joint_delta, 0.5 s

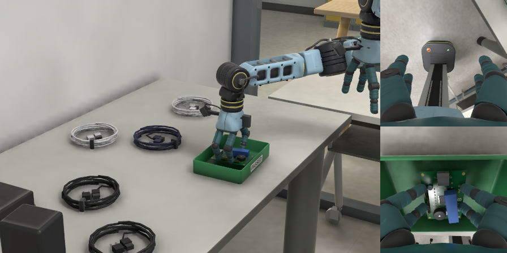R joints 56 46 -55 68 -114 89 -34, 553 -368 27, 0 0 -100, -66 -75 0, 51, tips 19 -34 122, 19 33 123, -19 34 123, -19 -35 123. L joints 109 6 -83 97 -70 96 3, 343 -65 283, 0 0 -100, 0 -100 0, 112, tips 19 66 131, 19 -66 131, -19 -66 131, -19 66 131. Torso joints 598. Camera 1026 1110 743, -22 -90 -38, -97 23 1

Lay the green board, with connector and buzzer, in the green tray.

R488492495486495478495485t500507498i500487497m500485496r500516496
